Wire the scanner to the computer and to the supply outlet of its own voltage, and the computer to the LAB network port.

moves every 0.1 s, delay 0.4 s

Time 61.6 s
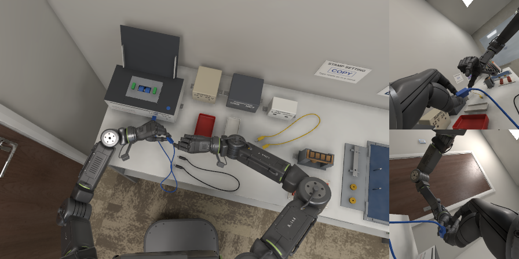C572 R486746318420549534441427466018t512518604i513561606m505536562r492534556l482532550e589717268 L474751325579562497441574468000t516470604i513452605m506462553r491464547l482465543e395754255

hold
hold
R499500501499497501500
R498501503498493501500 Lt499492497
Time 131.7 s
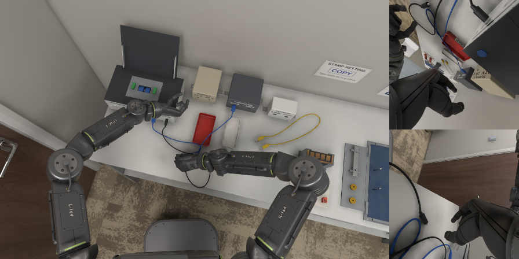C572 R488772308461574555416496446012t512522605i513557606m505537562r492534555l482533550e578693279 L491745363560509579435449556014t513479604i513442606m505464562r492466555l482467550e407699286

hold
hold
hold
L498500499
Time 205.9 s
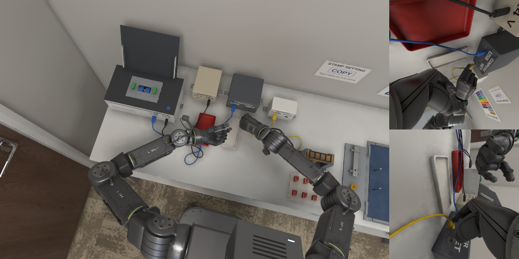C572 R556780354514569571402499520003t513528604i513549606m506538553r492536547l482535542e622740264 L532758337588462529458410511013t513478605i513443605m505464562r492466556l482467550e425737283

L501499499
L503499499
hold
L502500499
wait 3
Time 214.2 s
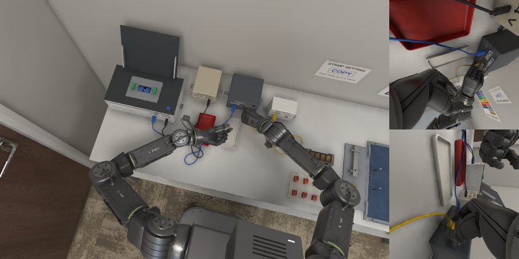C572 R558780361514567573402502518008t514525605i514553606m506538553r492536547l482535542e620736269 L533758337588462529458410511013t513478605i513443605m505464562r492466556l482467550e426737283

R499497497r500501503l501500501
R499494495r500501503
R499490490l500500501
R499488486r500500502l500500501
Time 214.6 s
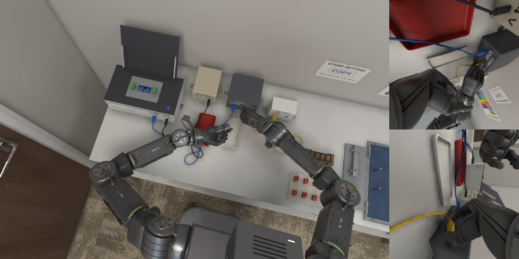C572 R558780361514567573402502518013t513522605i513558605m506537560r492533552l481533547e620736269 L533758337588462529458410511013t513478605i513443605m505464562r492466556l482467550e426737283

R498487485l500500501
R498489487l500500501
R499493492l500500501
R499496496l500500501
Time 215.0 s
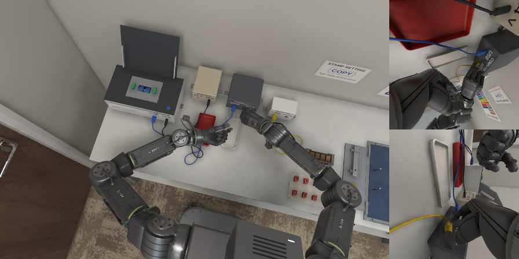C572 R558778359514567573402502518013t513522605i513558605m506537562r492534554l482533548e621736268 L533758337588462529458410511013t513478605i513443605m505464562r492466556l482467550e426737283

hold
hold
hold
R499493493t500497500i500502500 L499493493t500503500i500497500
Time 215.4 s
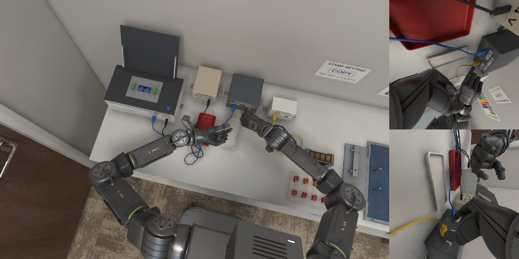C572 R557775355514567573402502518013t513522605i513558605m506537562r492534555l482533549e623736266 L533758337588462529458410511013t513478605i513443605m505464562r492466556l482467550e426737283

R497486487t500492500i500508500 L497485487t500508500i500492500
R496477480t500486500i500513500 L495476480t500514500i500487500
R495472476i500512500 L495471475i500488500
R494468473 L494468473
R494469473 L494469473
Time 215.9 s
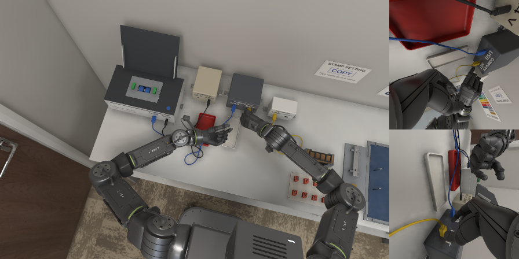C572 R557774355514567573402502518014t513521605i513558605m506537562r492534555l482533549e624736266 L533758337588462529458410511013t513479605i513442605m505464562r492466556l482467550e425736283

R494473477 L495473477
R496479483 L497479483
R498488490 L499487489
L500494495
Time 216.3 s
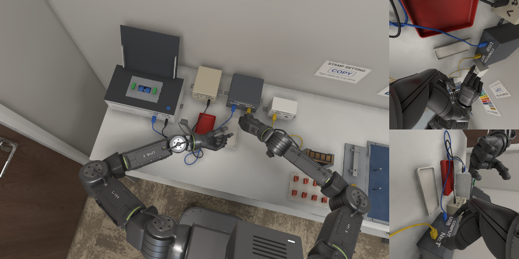C572 R555764346514567573402502518034t513508605i513572606m506537562r492534555l482533549e628734263 L531748328588462529458410511034t513492605i513428605m505464562r492466556l482467550e418725282

R500498498
hold
hold
hold
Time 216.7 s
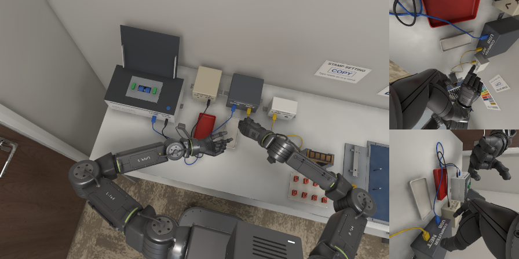C572 R554758341514567573402502518035t513507605i513572606m506537562r492534555l482533549e629733262 L529741323588462529458410511035t513493605i513428605m505464562r492466556l482467550e415720281

hold
hold
hold
hold
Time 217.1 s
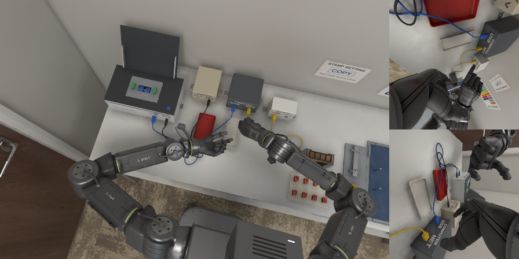C572 R554757341514567573402502518035t513507605i513572606m506537562r492534555l482533549e630733262 L529741323588462529458410511035t513493605i513428605m505464562r492466556l482467550e415720281

hold
hold
hold
hold
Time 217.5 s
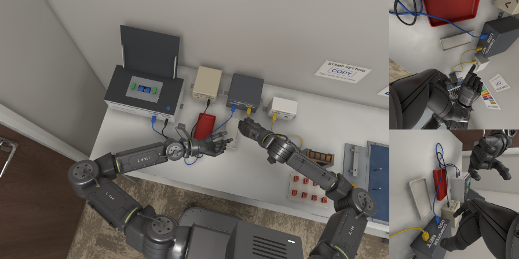C572 R554757341514567573402502518035t513507605i513572606m506537562r492534555l482533549e630733262 L529741323588462529458410511035t513493605i513428605m505464562r492466556l482467550e415720281

hold
hold
hold
hold
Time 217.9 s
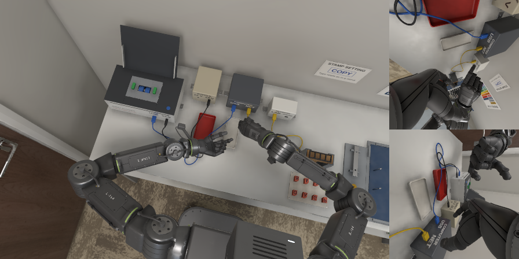C572 R554757341514567573402502518035t513507605i513572606m506537562r492534555l482533549e630733262 L529741323588462529458410511035t513493605i513428605m505464562r492466556l482467550e415720281

done
